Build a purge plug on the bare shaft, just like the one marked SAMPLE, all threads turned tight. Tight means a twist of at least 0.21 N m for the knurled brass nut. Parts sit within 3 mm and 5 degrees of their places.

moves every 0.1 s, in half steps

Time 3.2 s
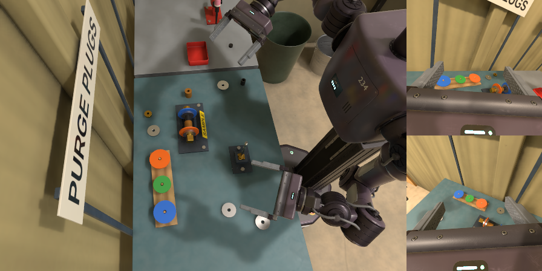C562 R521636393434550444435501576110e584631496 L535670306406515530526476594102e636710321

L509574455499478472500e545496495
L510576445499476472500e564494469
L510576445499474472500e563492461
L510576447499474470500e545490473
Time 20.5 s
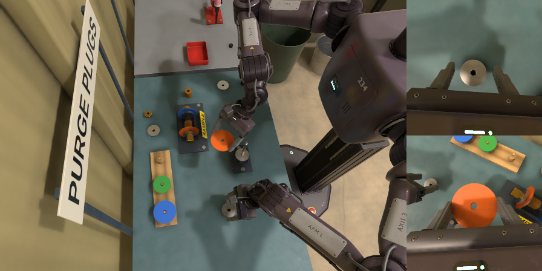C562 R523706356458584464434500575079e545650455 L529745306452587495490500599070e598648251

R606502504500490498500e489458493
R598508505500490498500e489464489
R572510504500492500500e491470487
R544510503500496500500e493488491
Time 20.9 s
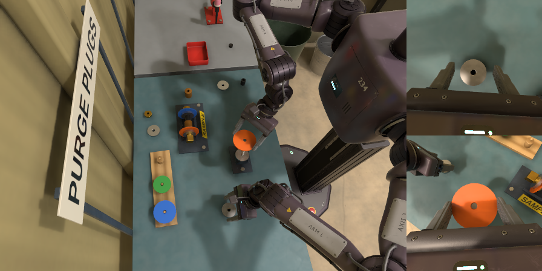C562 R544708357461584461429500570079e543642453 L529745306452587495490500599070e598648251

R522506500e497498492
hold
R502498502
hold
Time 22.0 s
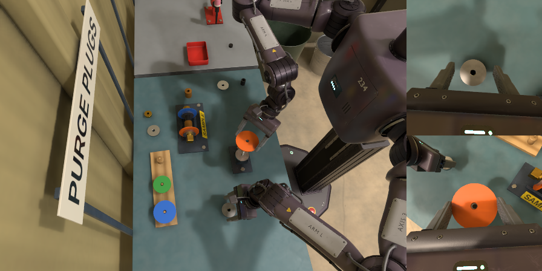C562 R545710357462584461429500570079e543642452 L529745306452587495490500599070e598648251

R502520504
R502526502 L502500502
R502544502 L502502502
R504562500 L502504500
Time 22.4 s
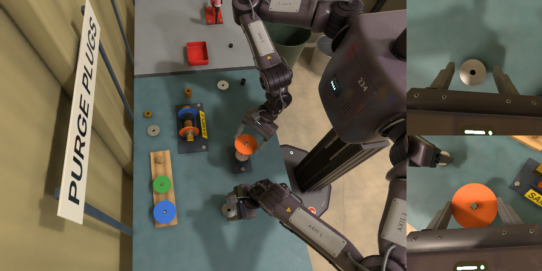C562 R545716357462584461429500570079e544647453 L529745306452587495490500599070e598648251

R502574500 L502510500e492498503
R502578502 L504514500
R502574502 L502514500
R504562502 L502514500
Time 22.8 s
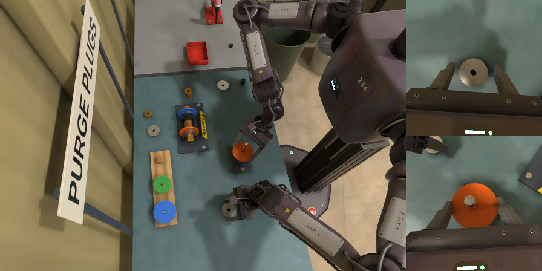C562 R545735357462584461429500570079e547655456 L529749306452587495490500599070e597648251

R504540502 L504510500
R502522502 L502506500
R502510502
R502502502 L502498502
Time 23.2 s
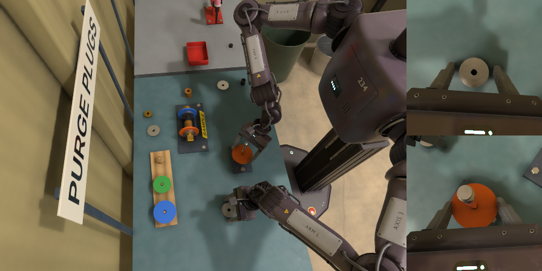C562 R545739357462584461429500570079e548658456 L529750306452587495490500599070e597649252

hold
R502498500500498500516 L502498502500500500460
L500498502500500500460
R500498502500500500500 L500498500500500500460
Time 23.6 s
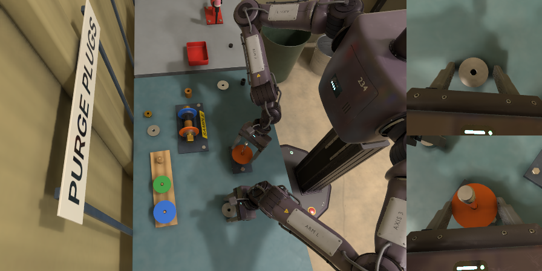C562 R545739357462584461428500569079e548657456 L529750306452588495490500599069e597649252

L502498500
L502498500500500500460
L502498502500500500490
L502498502500500500490
L502498502500500502490
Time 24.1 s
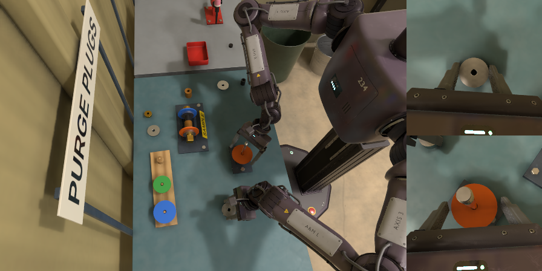C562 R545739357462584461428500570095e548657456 L529750306452588495490500599053e597649252

hold
L502498500500500500500
hold
hold
hold
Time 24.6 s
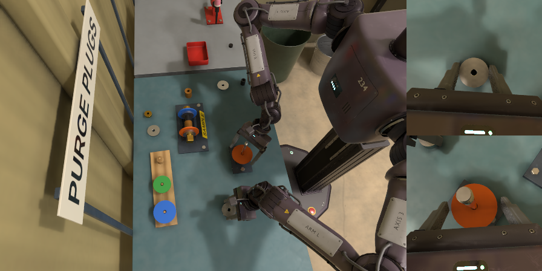C562 R545739357462584461428500570095e548657456 L530750306452587496490500599053e597649251

R507488507500502500500 L502490502
R512474517500504500500 L502480502
R509460543500510500500 L503464506500506500500
R500452568500518500460e517470550 L505450511500510500500
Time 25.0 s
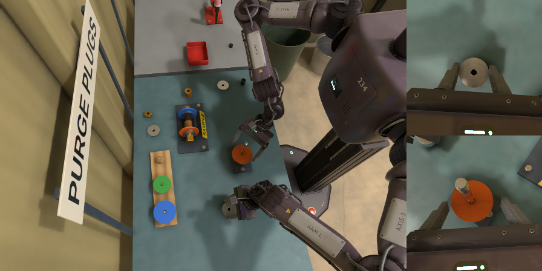C562 R546734362461584462431500572095e549656460 L530746306452587496492499600053e598647251

R486454587500524498460e525462565 L506436521500514500500
R471460597500526498460 L509428531498516500500
R459466598500526498500 L512428538498516500500
R453470595502524498467 L511432544500516500500
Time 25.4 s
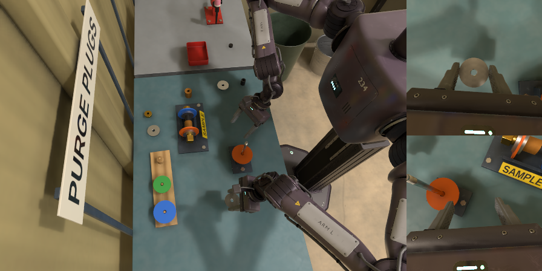C562 R541725382456584470446501584067e558648476 L531731312451587501503500600053e599642249

R445476592502524498500 L513436548500516500500
R438482588502526500500 L515438550500516500500e475474511
R434486585500526500500 L516442554500516500500e468474515
R430490583500524498500 L518446558500516500500e464476520
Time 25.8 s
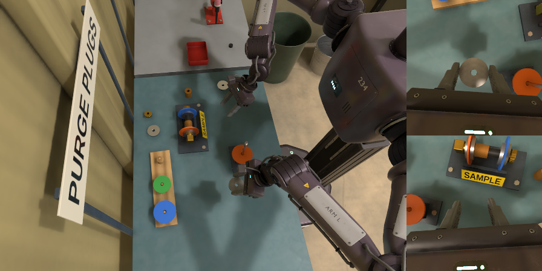C562 R527721401452585480463501593048e570642489 L534718323452587508515500599053e595637251

R427498580502524498500 L519450565500518500500
R423502576502526500500 L519454567500518500500
R422512572500526500500 L519460567500516500500
R422520568500524498500 L520466571500516500500
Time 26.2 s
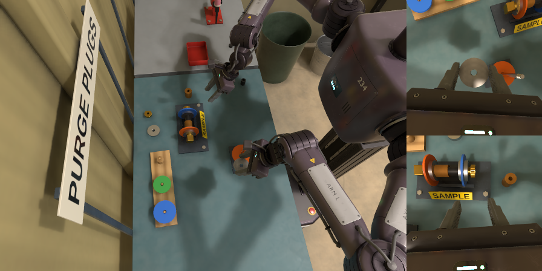C562 R510722418450586490481501598048e575641492 L538708338453587514528500596053e586632257

R424530564500524498500e481500488 L524476575500516500500
R427540562502526500500 L524484575500516500500
R435550557502524500500 L521496565500514500500
R450554547500522500500 L518504554502512500500
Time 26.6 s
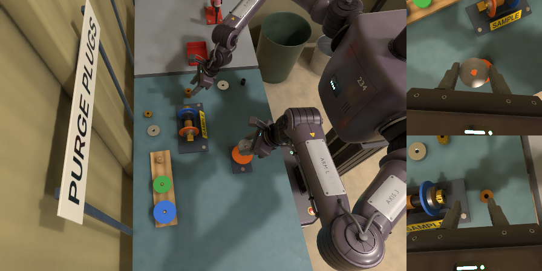C562 R494731432450587499499500600048e571642489 L542705354455587518539501592053e574630268

R468542533500516500500 L514508536502510500500
R486528521502510500500 L510506519e486500517
R495512508 L507502507
R502502500
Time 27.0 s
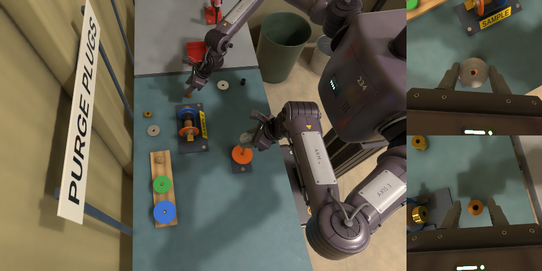C562 R488738438450587504508500600048e568644487 L544706359456587521543500590053e571630273

hold
R502498498
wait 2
R502498496 L502500498
L502500496
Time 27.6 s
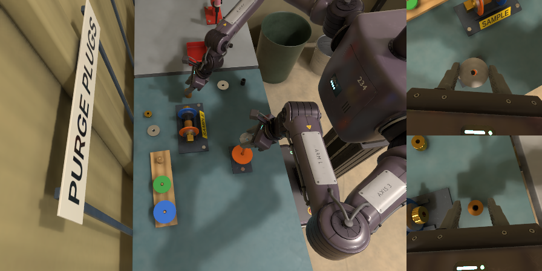C562 R488739438450587504508500600048e568644487 L544706359456587521543500590053e571630273

hold
hold
L502498498
hold
L502502498
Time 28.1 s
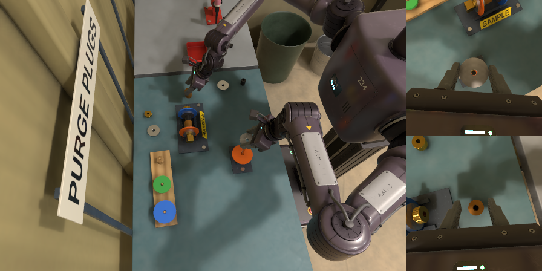C562 R488739437450587504508500600048e568644487 L544706359456587521543500590053e571631272

L504510498
R502498498 L504518498
R502502498 L504522498
R502508498 L502532498
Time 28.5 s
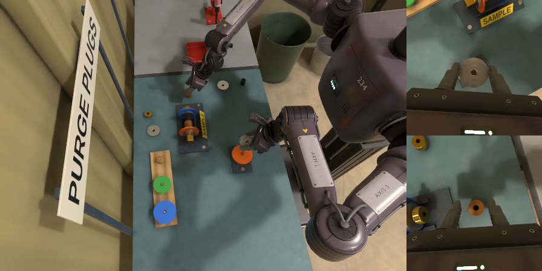C562 R488739437450587504508500600048e568645487 L544711359456587521543500590053e571633272

R502514500 L502550498
R502520500 L502566498
R500524500 L504576498
R500522502 L504574498
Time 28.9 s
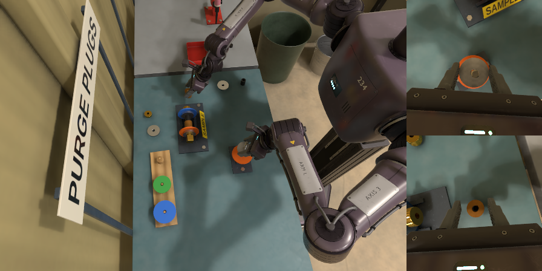C562 R488744438450587504508500600048e567646486 L544724359456587521543500590053e572642272

R502518500 L502564498e506532503
R504514500 L502548498
R502508500 L504530498
R500502498 L504514498
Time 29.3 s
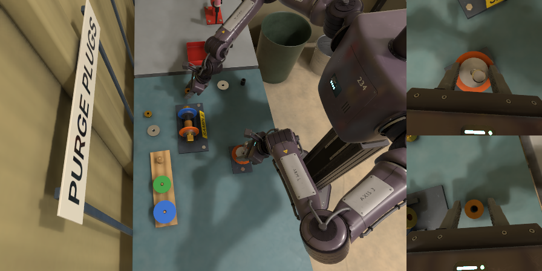C562 R488747438450587504508500600048e567648485 L544736359456587521543500590053e573648272

L502504498
hold
hold
R502498500500500500460 L502500498500500500517
R502498498500500500460
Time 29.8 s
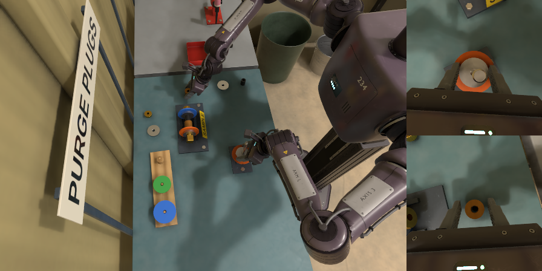C562 R488747438450587504508500600048e566648485 L544736359456587521543500590053e573648272

R502498498500500500460
R502498498500500500460
hold
hold
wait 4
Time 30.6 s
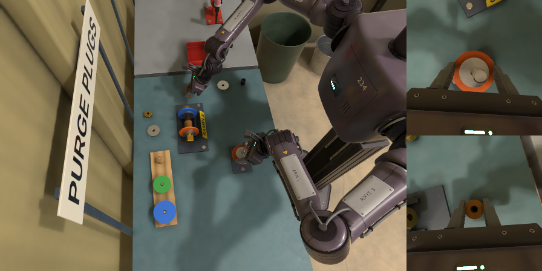C562 R488747438450587504508500600030e566648485 L544736359456587521543500590070e573648272

R504484498500498500500 L504484496500500500525
R507466493500496500500 L506468497
R515440476500488502500 L496446496500494502500
R529424457500480500500 L479434494500488502500
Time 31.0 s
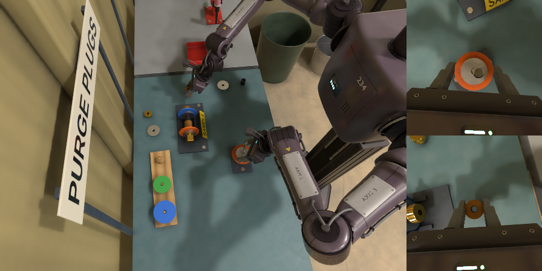C562 R489743437450587502505500600030e569645487 L544732358456587521543500590070e573645272

R541420442500478500500 L447438492500486502500
R546424433500476500500 L417452489500486502500
R549432425500476500500 L402470481500486502500e491474509
R551436421500476500500e487480492 L399486471500484502500
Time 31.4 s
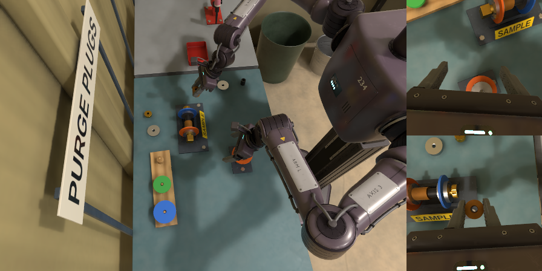C562 R499725422450587492485500599030e571641489 L527719356452587515532501595095e570639274

R556440418500474500500 L404500461500484502500
R560444416500474500500 L409506452502486502500
R560450414500476500500 L414514442502484502500
R560454414500476500500 L419518435500484504500
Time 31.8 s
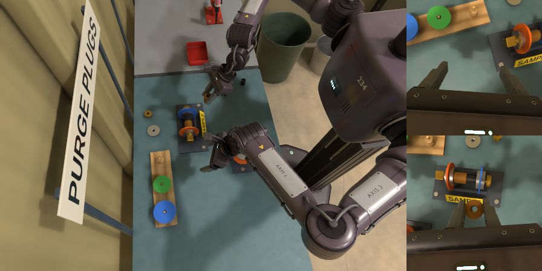C562 R511713404453586483467500594030e566638486 L506721346450586510520500598095e571639273

R560458412500476500500 L426524427500486504500
R562462412500476500500e449482452 L432526422502486502500
R562466410500474500500 L439528417502484502500
R564472411500474500500 L443528415500484504500
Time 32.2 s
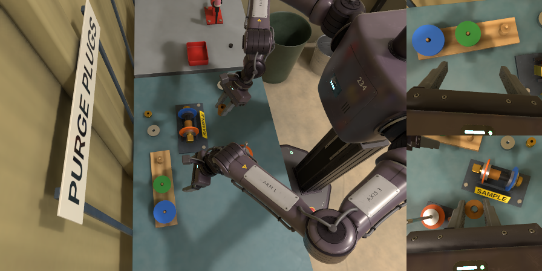C562 R524705385456586475450500586030e556635476 L490727329448585504509500600095e572642271

R567480409500476500500 L445530415500484504500
R565486409500476500500e447486416 L447532416500484502500
R562494410500476500500e455472412 L449530420500486502500
R559502422500478500500e467474420 L451526432500488502500
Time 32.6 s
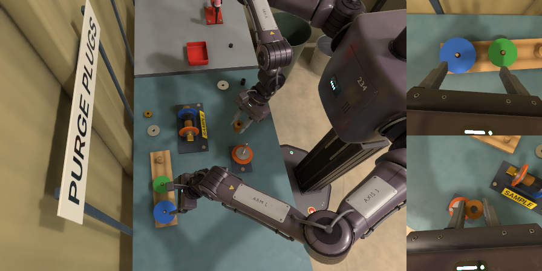C562 R538702365462587467435500576030e545631457 L478734311447585498497500600095e572645272

R545504443500484500500 L459518453500490502500
R528504467500490500500 L475512473500494502500
R514500485 L487500490
hold
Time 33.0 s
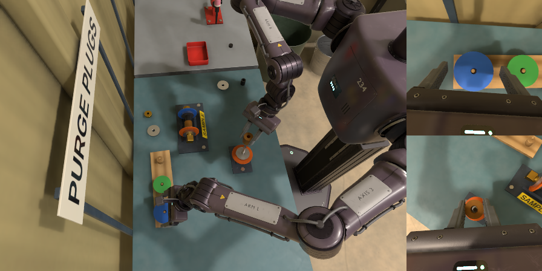C562 R544703356465587465429499570030e541629447 L471738303446584496492500600095e571648275

hold
L504498502
L502498500500498500500
hold
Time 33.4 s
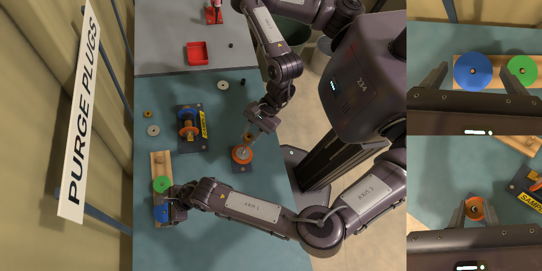C562 R544703356465587464429500570030e541630447 L471737303446584495492500600095e570648275

R502500502
R504500504 L504498502
hold
hold
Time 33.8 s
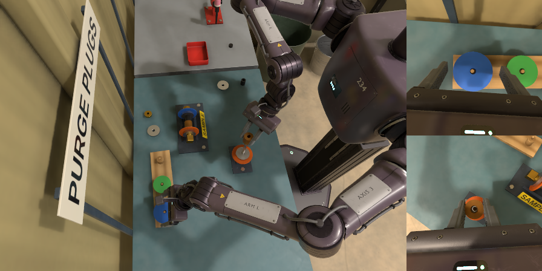C562 R544703356465587464429500570030e541630448 L471737303446584495491500600095e570648275

hold
R502506500
R502514500
R502518500
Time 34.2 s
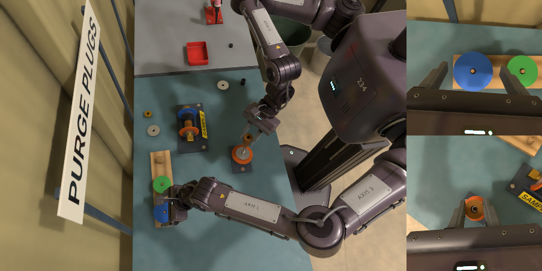C562 R544706356465587464429500570030e541631448 L471737303446584495491500600095e570648275

R502522500
R504536502
R502552502
R502566500
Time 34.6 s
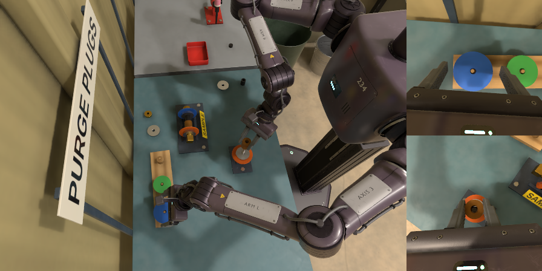C562 R544715356465587464429500570030e541636448 L471737303446584495491500600095e570648275

R502572500
R504566502
R504552502
R504534502e504516504
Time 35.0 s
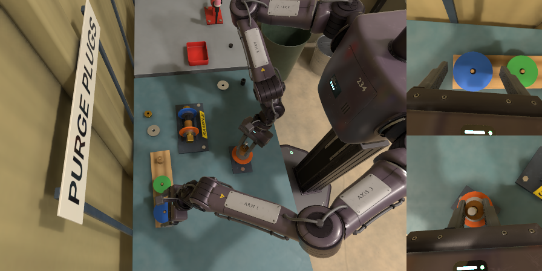C562 R544729356465587464429500570030e542646449 L471737303446584495491500600095e570648275

R504520500500500500519e500506502
R502508502e500502502
Re500500502
hold
